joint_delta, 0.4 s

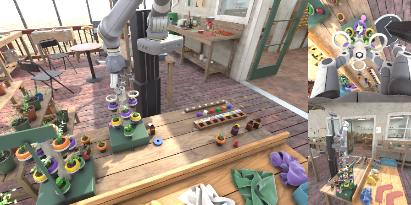R joints 23 40 -50 113 -122 -56 -33, 285 -435 1133, 0 2 -100, -65 76 1, 32, tips 0 -29 175, 30 95 176, 0 26 178, -30 99 175. Torso joints 995. Base. Camera 965 -742 1520, -66 51 -55, 62 78 -2

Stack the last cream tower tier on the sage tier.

R517525523503522529469485t500504499i500500500m500494498r500500500 B500500500
